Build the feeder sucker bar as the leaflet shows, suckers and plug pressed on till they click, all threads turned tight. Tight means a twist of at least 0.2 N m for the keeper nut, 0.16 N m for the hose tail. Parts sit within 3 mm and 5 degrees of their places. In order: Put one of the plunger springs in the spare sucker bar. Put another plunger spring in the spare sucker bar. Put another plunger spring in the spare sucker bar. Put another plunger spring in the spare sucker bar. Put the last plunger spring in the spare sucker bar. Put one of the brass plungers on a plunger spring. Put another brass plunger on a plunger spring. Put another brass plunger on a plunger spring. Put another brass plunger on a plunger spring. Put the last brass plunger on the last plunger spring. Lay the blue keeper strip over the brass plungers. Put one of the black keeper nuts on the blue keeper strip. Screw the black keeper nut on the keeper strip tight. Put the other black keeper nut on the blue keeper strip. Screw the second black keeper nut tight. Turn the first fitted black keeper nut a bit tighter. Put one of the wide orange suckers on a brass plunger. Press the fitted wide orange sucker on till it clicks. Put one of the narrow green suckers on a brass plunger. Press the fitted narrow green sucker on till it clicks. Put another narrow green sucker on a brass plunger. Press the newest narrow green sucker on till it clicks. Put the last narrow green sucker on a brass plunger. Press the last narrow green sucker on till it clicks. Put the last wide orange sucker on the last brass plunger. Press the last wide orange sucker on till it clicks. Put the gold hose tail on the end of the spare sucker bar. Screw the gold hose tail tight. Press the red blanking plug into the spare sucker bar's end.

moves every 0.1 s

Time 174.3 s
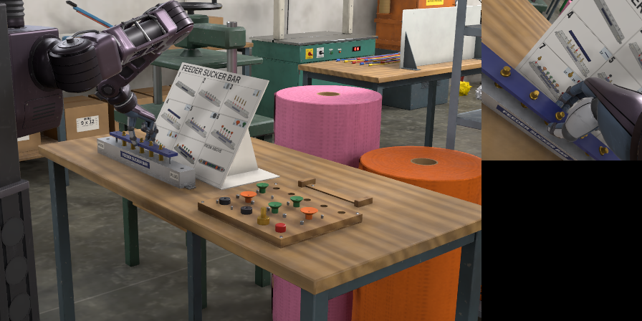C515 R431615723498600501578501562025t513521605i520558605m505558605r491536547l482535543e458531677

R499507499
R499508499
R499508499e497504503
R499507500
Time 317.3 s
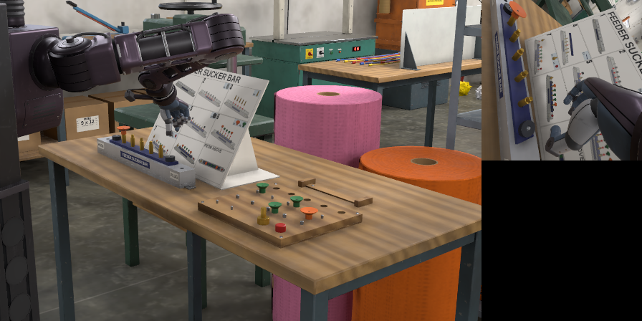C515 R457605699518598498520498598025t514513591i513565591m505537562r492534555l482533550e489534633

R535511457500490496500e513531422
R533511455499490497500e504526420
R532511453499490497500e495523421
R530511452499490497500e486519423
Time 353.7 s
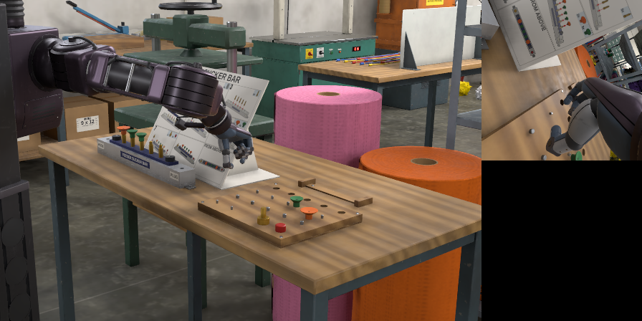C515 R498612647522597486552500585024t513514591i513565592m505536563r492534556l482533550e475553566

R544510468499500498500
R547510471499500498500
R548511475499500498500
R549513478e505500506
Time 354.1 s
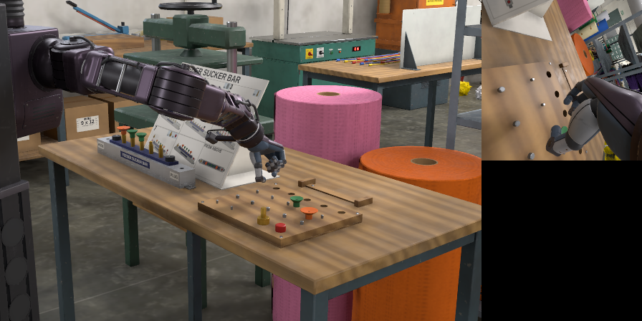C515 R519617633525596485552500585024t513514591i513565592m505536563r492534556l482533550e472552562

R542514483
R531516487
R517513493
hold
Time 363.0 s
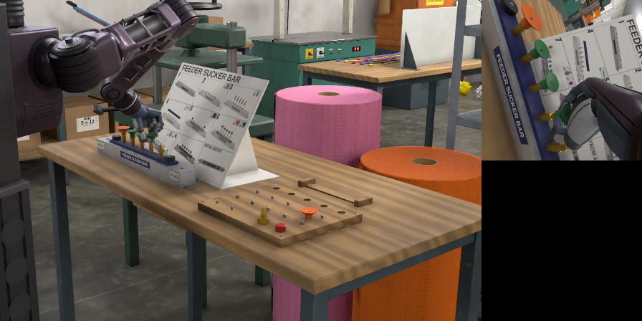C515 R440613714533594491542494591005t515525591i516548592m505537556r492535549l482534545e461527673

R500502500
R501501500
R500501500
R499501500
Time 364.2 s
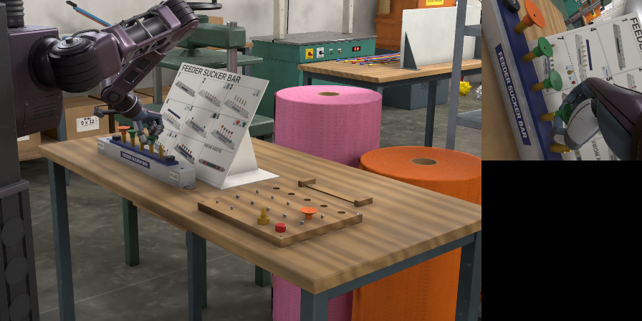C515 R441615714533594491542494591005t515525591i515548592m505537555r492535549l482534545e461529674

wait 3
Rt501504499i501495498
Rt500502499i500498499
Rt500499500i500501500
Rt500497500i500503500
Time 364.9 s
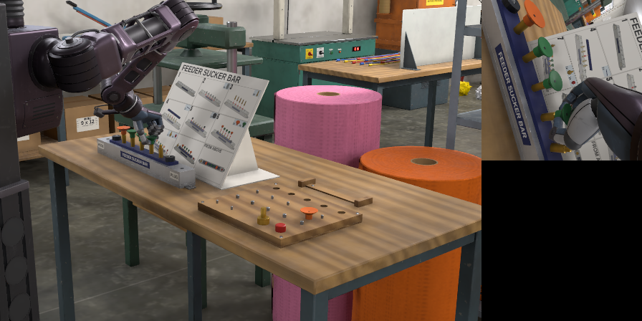C515 R441615714533594491542494591006t515525591i515549592m505537555r492535549l482534545e461529673

Rt500494501i500505500
Rt499486500i498518499m500499503r500499502l500499502
Rt498489500i498515500m500500505r500498503
R499499499t498495499i498510499m500500505r500498503l500498503
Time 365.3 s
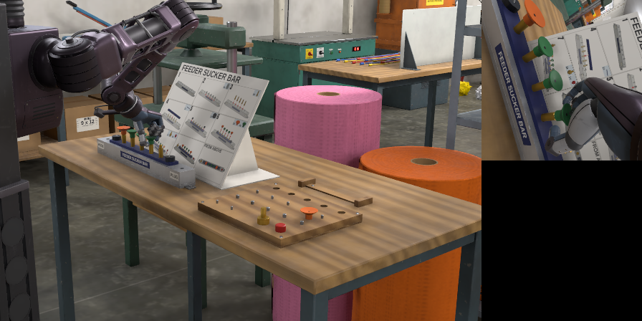C515 R441615714533594491542494591024t514513591i514563592m505537557r492534550l482534546e461529674

Rt499500499m500500504r500499503
Rl501499502
R499499500500500501500t500497501i499505501m500500502r500500502
R500492500501500504500t499490507i499511508m500500503
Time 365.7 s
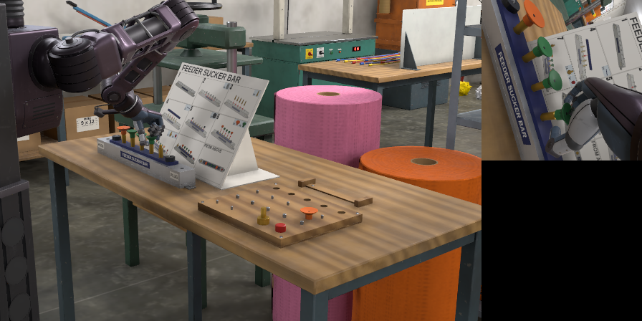C515 R441614714533594491542494591026t513512591i513566591m505537561r492533553l482532548e461528673

R500484500502500507500t499490508r500500501l500500501
R500479499502500508500m500500501r500500501
R499479498502500509500
R493486489502500509500m500500499r500501501l500501501
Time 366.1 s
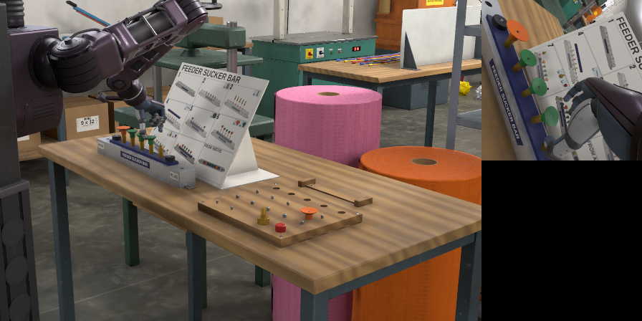C515 R440607713521598494542497590041t512502599i512576599m505537563r492533555l482532549e467524667

R487495479502499509500e512497486
R485501476502499509500e512502488
R488503481502500509500e512505489
R492507489501500506500e507508495
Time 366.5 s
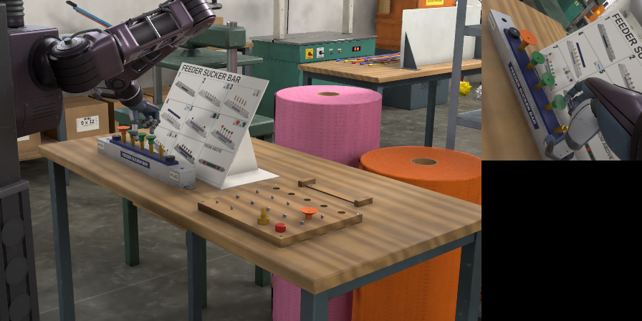C515 R435607705509600497542499591041t512503599i512576599m505537562r492534555l482533550e472524662

R496511495
R498512499
R499513499i501500501
R500515500i502500502
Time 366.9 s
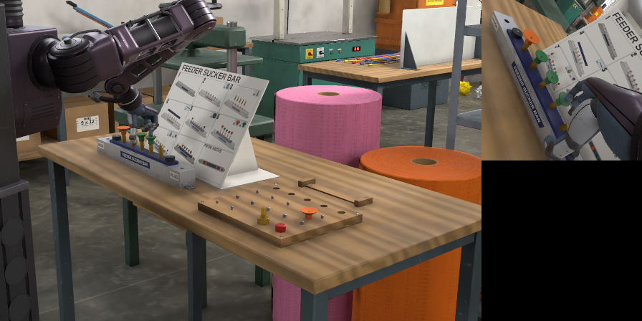C515 R435609705509600500542497591042t512503599i511578597m505537562r492534555l482533550e472527662

R500516500
Ri503498504
hold
Ri503497505
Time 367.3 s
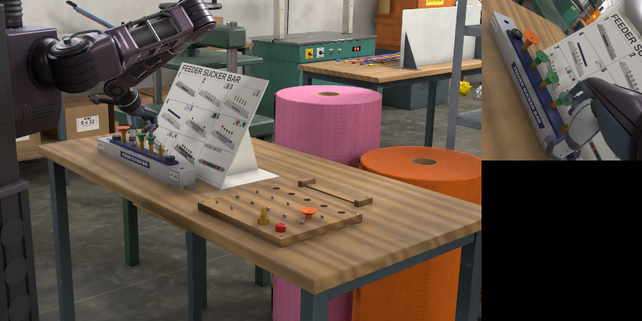C515 R434609705510600501542495591043t512503599i511579597m505537562r492534555l482533550e472528662

Ri504496505
hold
R501509500i505495505
R501498500
R502483500i505494504e499479491
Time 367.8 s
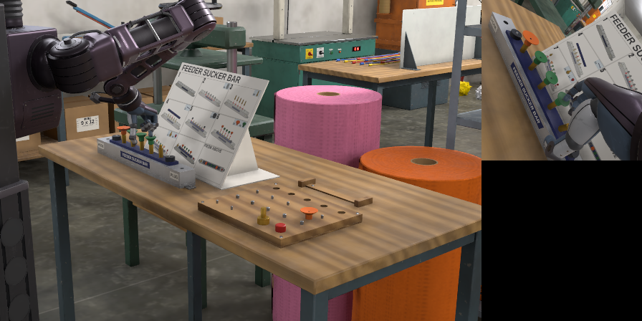C515 R435609705510600501542495591042t512503599i512578600m505537562r492534555l482533550e473527662

R503464499
R511458493497501500500t500504495i498497495
R528472482498503500500t500505494i497495489
R543492475498504499500i497501493e525496452
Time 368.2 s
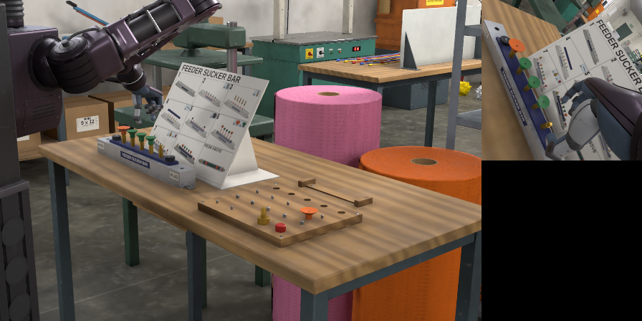C515 R438596703508600497543499590037t512505596i515571600m505537562r492534555l482533550e476516651

R550504473498505498500t501504496i499499494
R549508472498506498500t501502500i500501500e527519448
R545510469498507498500t500504500i500495499m500500498r500500499l500500499e527530444
R543511465498507497500t500501499i500500499m499500500r499500500l501500500e522535441
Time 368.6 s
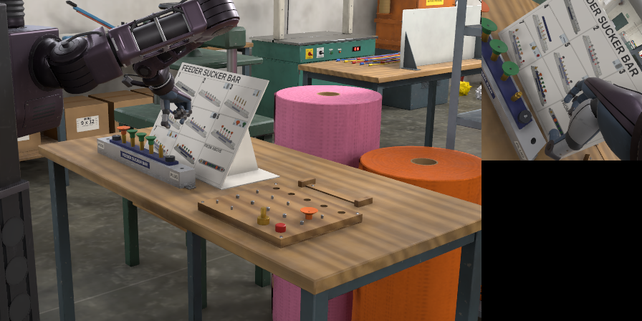C515 R460598690510599493550501586031t513510593i513569594m505537562r492534555l482533550e487523629

R541512462498507497500t500502499i500498499m499500500l500500499e516538437
R538511460498507497500t500504499i500497499m500500498r500500498l500500498e509539435
R535511457498508497500t500499500i500501500m500500501r501500500l500500501e501540434
R533511455498508497500t500502499i500497498m501500500l501500500e493540434
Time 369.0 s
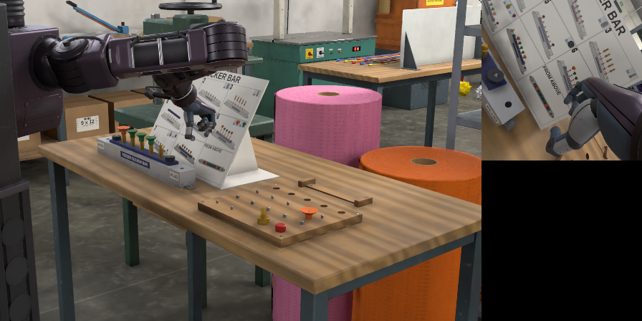C515 R476603674512599490559501581027t513513591i513567592m505537561r492534554l482533549e491538603

R532511454497508497500t500498499i500502499m500500502l500500501e486536436
R533510454497508497500t500498499e480530440
R534511455498509497500e477521446
R535511456498509497500r499500501e475513453
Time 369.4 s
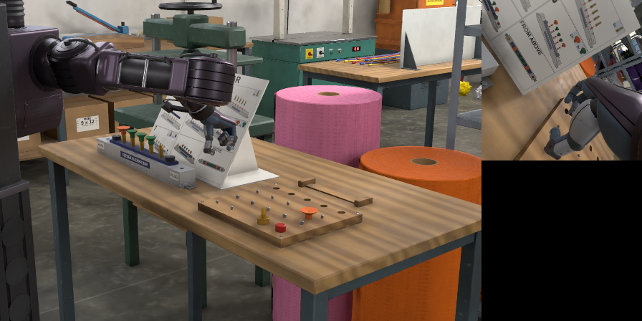C515 R488606657514598486566502575029t513511591i513568591m505537562r492534555l482533550e484551579

R537511458497508497500
R538511459497507497500
R538510460498507497500
R538510460498507497500
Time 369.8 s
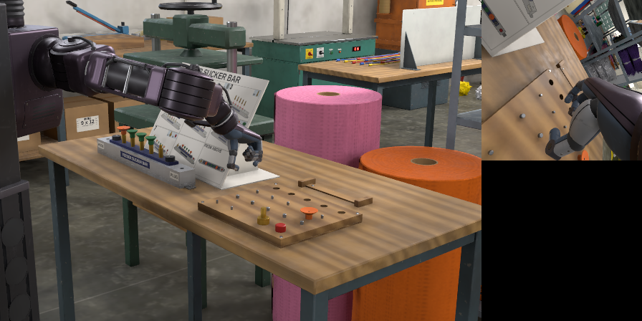C515 R505612638516597480575501566030t513510591i513569591m505537563r491534556l482533550e474553565

R540510461498507498500e483504481
R541511462499506498500e486505486
R540512463499505498500
R539512463499504498500
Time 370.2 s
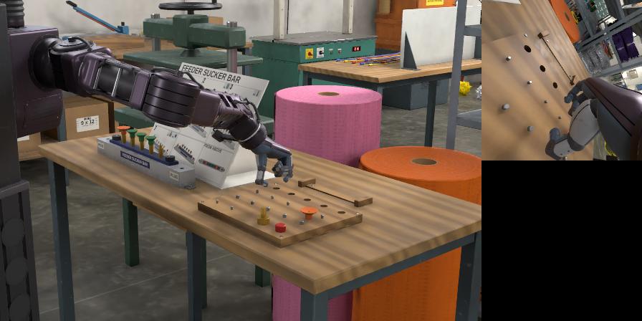C515 R522616622516596477580501560030t513510591i513569591m505537563r491534556l482533550e468555559

R539513463
R535515467
R525516477e503501503
R515514486
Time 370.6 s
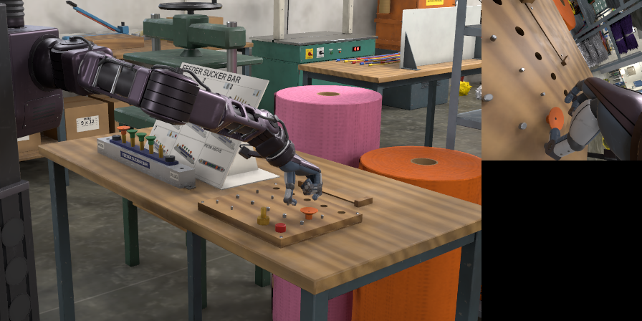C515 R536622608516596477581500558030t513510591i513569591m505537563r491534556l482533550e468553559

R506507495
hold
hold
hold
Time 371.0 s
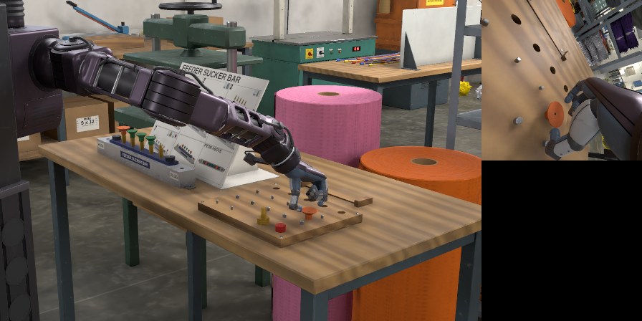C515 R538624607517596477581500558030t513510591i513569591m505537563r491534556l482533550e469554559

hold
hold
R499500502
hold
R499500502
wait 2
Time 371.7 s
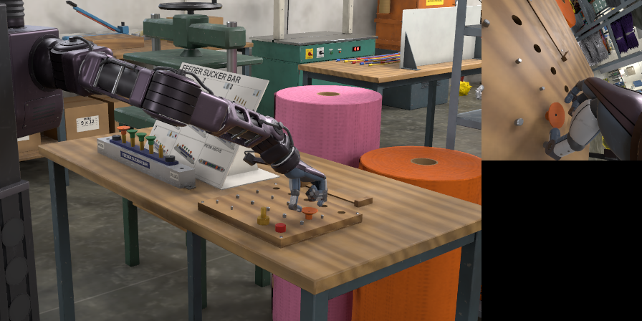C515 R537624607517596477581500558030t513510591i513569591m505537563r491534556l482533550e469554559

R499503501
R499507501
R500510501
R500510501
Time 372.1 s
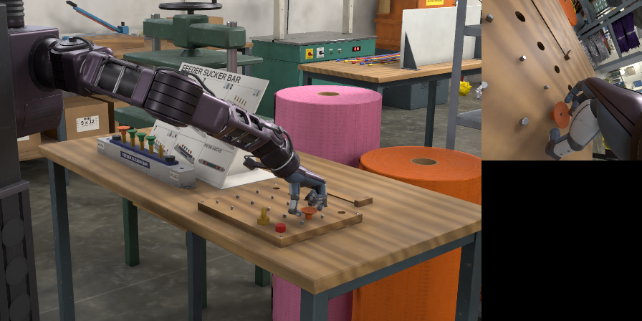C515 R538627607517596477581500558030t513510591i513569591m505537563r491534556l482533550e470554560

R500508500
R499506500
R499503501
hold
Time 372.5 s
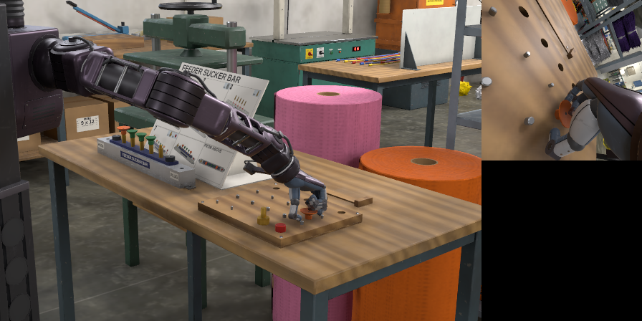C515 R538629607517596477581500558030t513510591i513569591m505537562r491534556l482533550e471555561

hold
Rt500504500i500495500
Rt500505500
Ri501495500
Rt501504500i501495500
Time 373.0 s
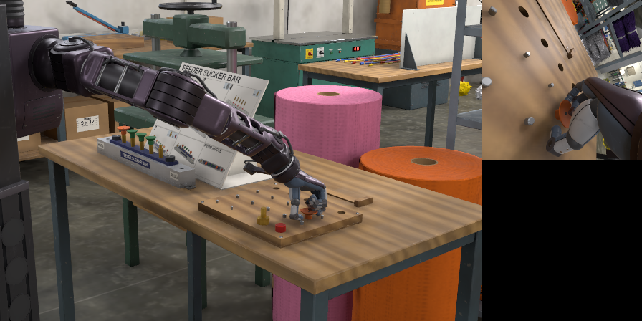C515 R538629607517596477581500558024t513514591i513564591m505537562r491534556l482533550e471555561

Ri501495500
Ri501495500
Rt500502500i500495500
Rt500502500i500495500
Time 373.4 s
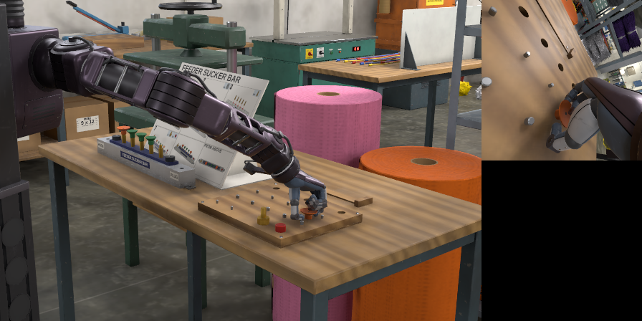C515 R538629607517596477581500558018t514517591i514558591m505537562r491534556l482533550e471555561

Rt500504500i500495500
Rt501504500i501495500
Rt501504500i501495500
Rt501504500i501495500
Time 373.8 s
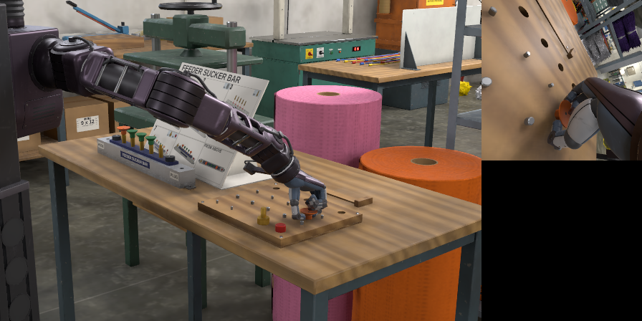C515 R538629607517596477581500558010t514521591i515552592m505536562r491534556l482533550e471555561

Rt500504500i500495500
Rt500504500i499500500
Rt500502500
Rt500501499i501497499r500500499
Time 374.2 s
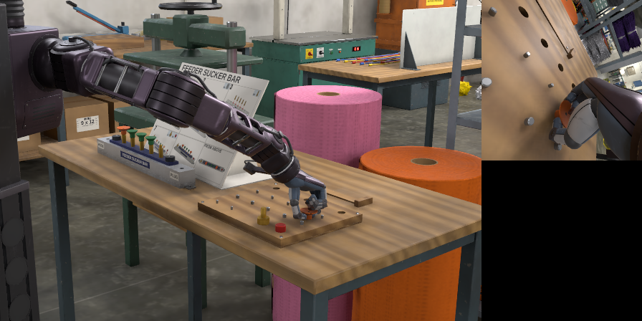C515 R538629607517596477581500558006t515525591i515551592m505536562r491534556l482533550e471555561

Rt500503497i501493497m500500498r500500498l501500498
Rt500505497i501492496m500500497
Rr500500497
Ri501494498m500500497l501500498
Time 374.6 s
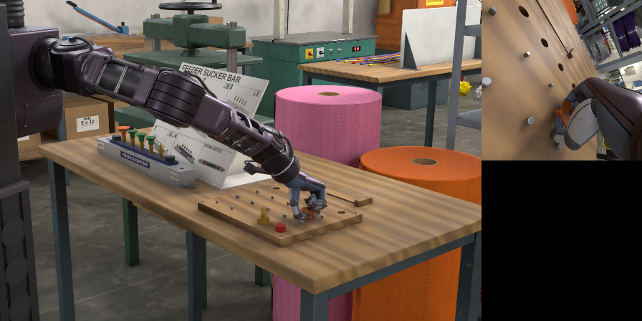C515 R538629607517596477581500558004t514525590i515548591m505537560r491534554l482533548e471555561

Rt501504499i501495499r500500498
Rt500502499i500497499m500500497r500500498l500500498
Rr500500498
Rr500501498l500501499
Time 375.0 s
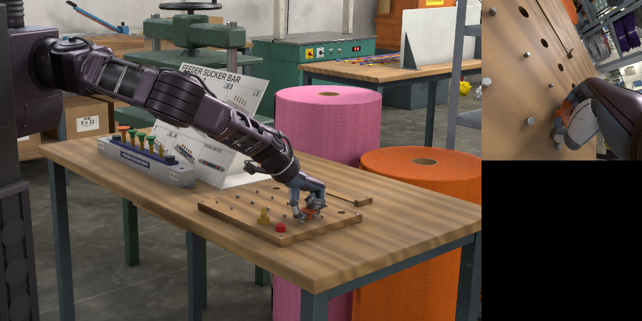C515 R538629607517596477581500558004t515525590i515548592m505537557r492534551l482533546e471555561

R498494502t500502499i501496498l500501499
R497484503
R488478513500498499500
R476481526499495499500e495501495
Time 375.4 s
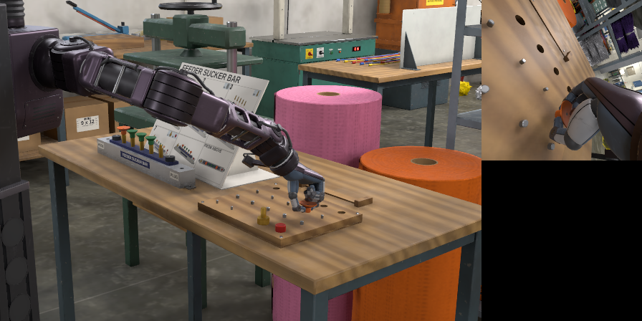C515 R536624609517596477581500559004t515526590i516549592m505537556r492535550l482534545e469554559

R466486539500493499500e499502499
R462491544500491499500e504504505
R462493545500490499500
R462493545500489499500t500503499i500495498m500501499r500501499
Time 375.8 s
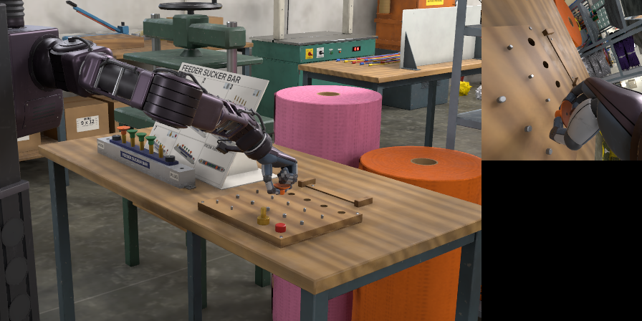C515 R522620625522595479574498568004t515526590i516549592m505537556r492535550l482534545e470555560

R462494545500489499500t501504498i501494497m500501498l500501499
R462494545500489499500t500505498r500501498
R462494544501488499500i501493496m500500498l500501498
R461493545501487499500t500506497i501493496r500501498
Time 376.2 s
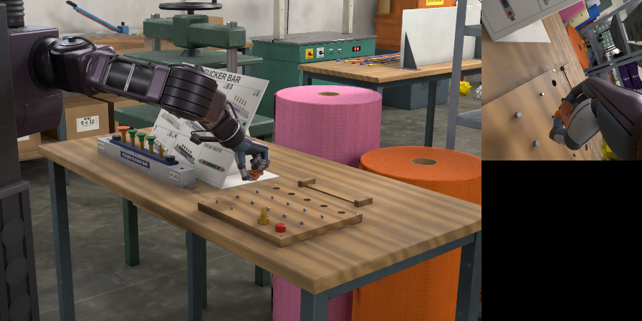C515 R509618641526595482564497577005t515525590i516548592m505538554r492536549l482535544e477553569

R462493544500487498500t500505498
R462493544500488498500t501506497
R462494544500488499500t501505498
R461494545501488499500i501494497m500501499
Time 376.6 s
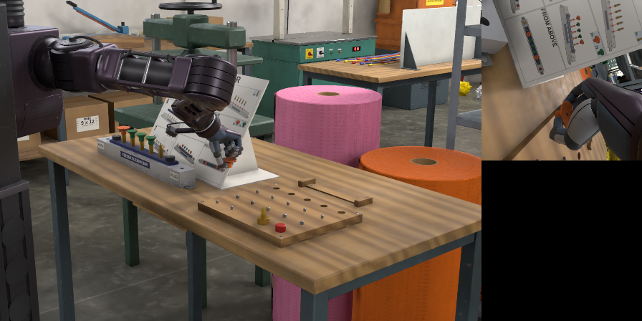C515 R492615661532594488548495588005t515525590i515548592m505537553r492536547l482535543e486550585

R462493544500488499500t500504498i501495497
R461493544500488499500t500502499i501496498m500500501r500500501
R461493544500489499500m500499502r500499502l501499501
R460494543501489499500l501499502
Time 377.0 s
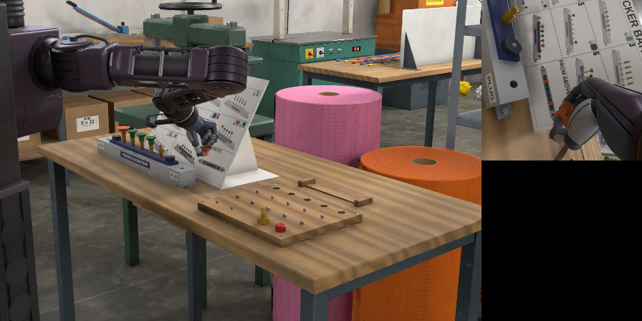C515 R479612676534594493534494594005t515525590i515548592m505538553r492536548l482535543e492548608

R460493541501490499500m500500502
R458493540501491499500e495495561
R457494539500493499500
R455495537
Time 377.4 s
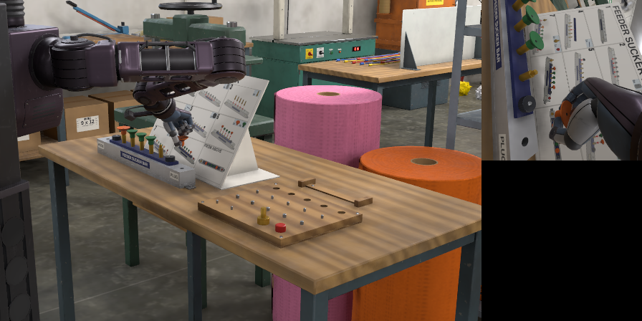C515 R460610695537593499520493598005t515525591i516548592m505538556r492535549l482534545e490547633

R460500529500498500500e475474564
R470506520r500500501e475478550
R483508511t500503499i501495498e484490528
R492506504500500500500t500502499i500496498r500500499
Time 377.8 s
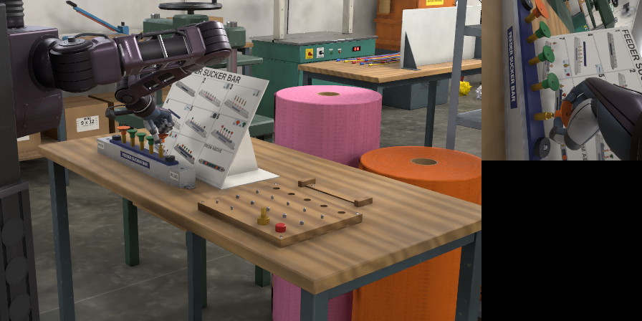C515 R448612704537593499519493598005t515525591i516548592m505538556r492535550l482534545e481540653

Rr500500499
hold
Rr500500501
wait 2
R499499499
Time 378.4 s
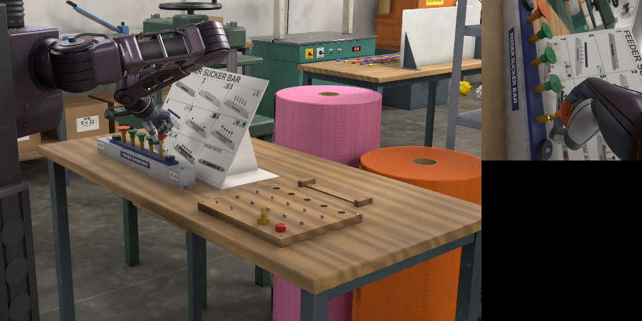C515 R448612705537593499519493598005t515525591i515548592m505538556r492535550l482534545e481540654

R499499498
hold
hold
hold
R498500500500500501500
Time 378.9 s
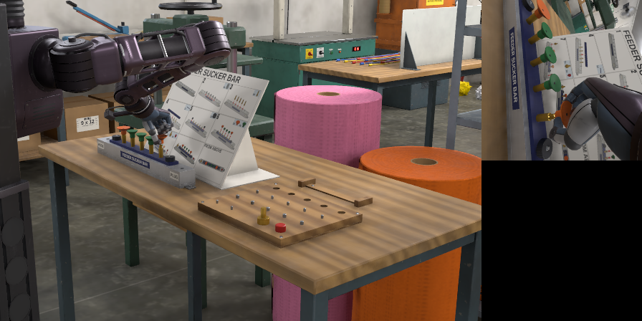C515 R448612704537593499519493598005t515525591i515548592m505538556r492535550l482534545e481540654

R498500499501500503500
R498500499501500504500
hold
R498501500
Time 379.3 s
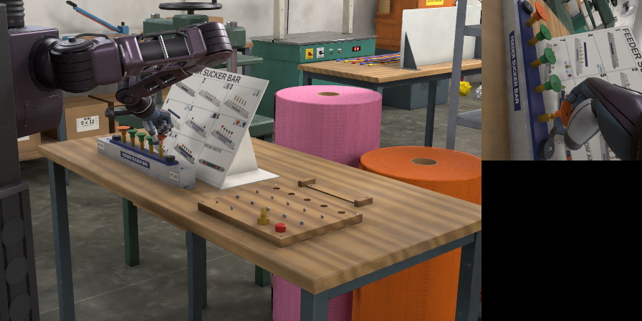C515 R447612704533594500519493598005t515525591i515548592m505538556r492535550l482534545e482541652

R499502500
R500503500
R501502500
R501502501
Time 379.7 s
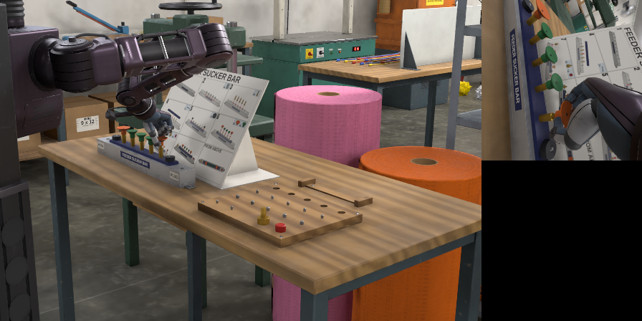C515 R448613704533594500519493598005t515525591i515548592m505538556r492535550l482534545e482541652

hold
R499502500
hold
R498502499
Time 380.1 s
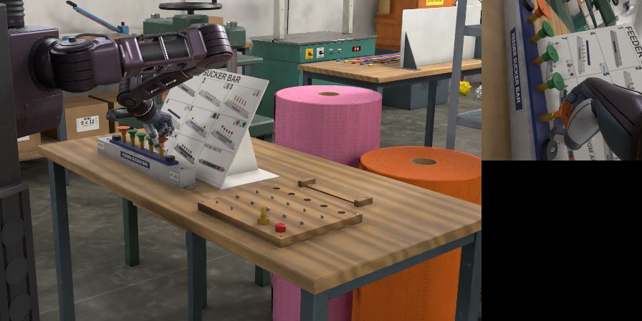C515 R448614704533594500519493598005t515525591i515548592m505538556r492535550l482534545e482542652

R498502499
R498502500
R499501500
hold
hold
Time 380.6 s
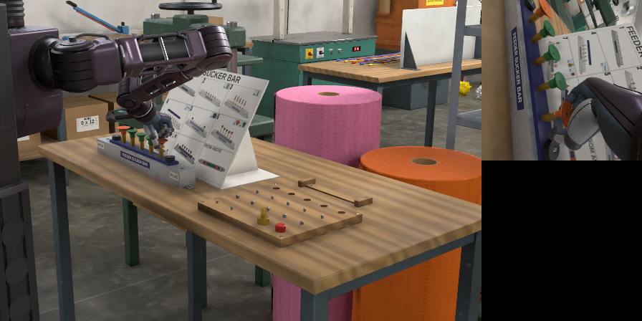C515 R448615704533594500519493598005t515525591i515548592m505538556r492535550l482534545e482543652

hold
Rt500501500i501498499
Rt500500499i500499500
Rt500498500i500502500
Rt500495500i499504500
Rt499490500i498513499m500500502r500500501l500500501
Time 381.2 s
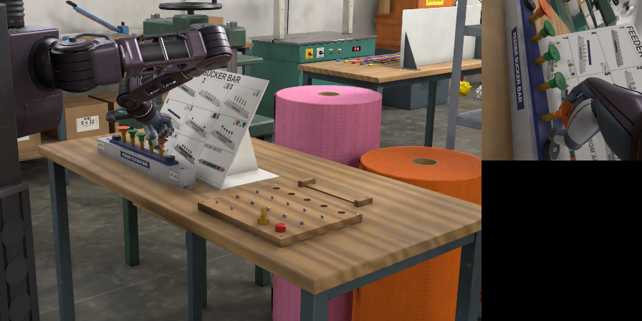C515 R448615704533594500519493598008t515523591i515550592m505538556r492535550l482534545e482543652

Rt498484501i497520499m500499504r500499503
Rt498489500i498515499m500499504r500499504
Rt499495500i499508500m500499504r500498503l500500501
Rm500500503r500499502l500500501
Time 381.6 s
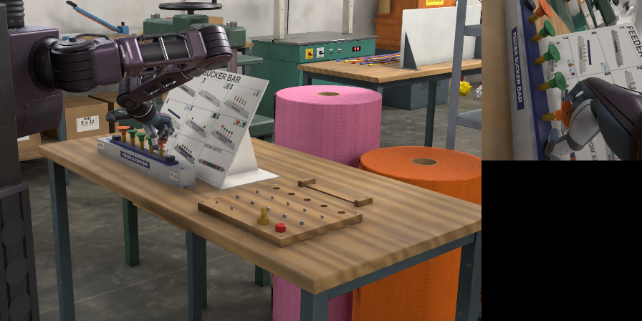C515 R448615704533594500519493598030t513509591i513568591m505536560r492534554l482534546e482543652

Rr500500502l500500501
R499495500500500502500t500494506i500508508m500500502l500500501
R499487500500500505500t500493507m500500502l500500501e504487491
R500480500499500507500m500500501l500500501
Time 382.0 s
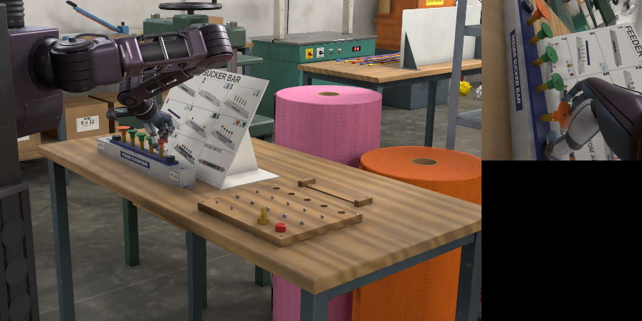C515 R448613704530595500519494598038t513505596i513575598m505536563r492534555l482534547e483541651

R500478500499500509500t500497503l500499503
R498483493499500509500
R494491481500499509500
R492498474499499509500
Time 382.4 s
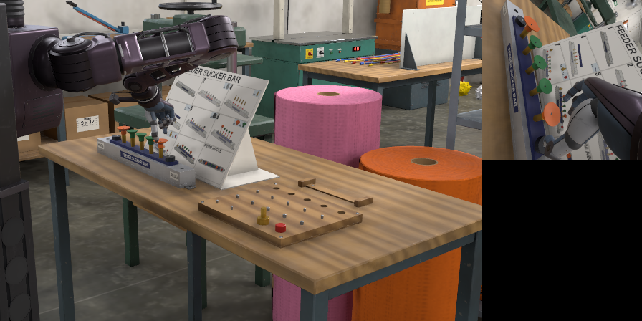C515 R447606701519598499519497598041t513502599i513577599m505536563r492534556l482533550e486536643

R492502475499500509500
R494506483499500507500
R496510493
R498512499
